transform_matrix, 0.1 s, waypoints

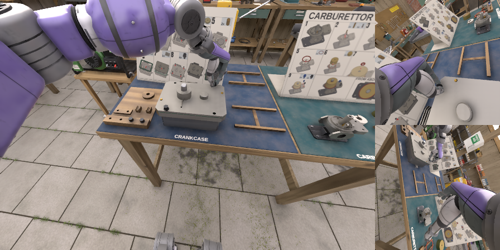R 348 -386 242, 27 -32 -91, 76 65 0, 96, tips 15 -12 123, 21 106 124, 4 106 125, -13 107 122. L 597 -35 104, 4 -3 -100, -65 76 -5, 1, tips 17 -35 124, 16 -57 125, 6 -45 63, -10 -42 56. Base. Camera 186 10 353, 63 8 -77, 13 -99 0
right matrix: -0.584 0.764 0.274 0.348 0.693 0.645 -0.322 -0.386 -0.423 0.002 -0.906 0.242; gripper: 0.096; thumb: 0.015 -0.012 0.123; index: 0.021 0.106 0.124; middle: 0.004 0.106 0.125; ring: -0.013 0.107 0.122
left matrix: -0.759 -0.650 0.037 0.597 -0.651 0.759 -0.030 -0.035 -0.008 -0.047 -0.999 0.104; gripper: 0.001; thumb: 0.017 -0.035 0.124; index: 0.016 -0.057 0.125; middle: 0.006 -0.045 0.063; ring: -0.010 -0.042 0.056
base: 0.000 0.000 0.000

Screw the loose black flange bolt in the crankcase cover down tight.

right matrix: -0.583 0.764 0.276 0.348 0.693 0.645 -0.322 -0.385 -0.424 0.003 -0.906 0.243
left matrix: -0.988 -0.154 0.012 0.599 -0.155 0.987 -0.044 -0.035 -0.005 -0.045 -0.999 0.106; gripper: 0.000; thumb: 0.017 -0.050 0.118; index: 0.019 -0.043 0.120; ring: -0.010 -0.043 0.056
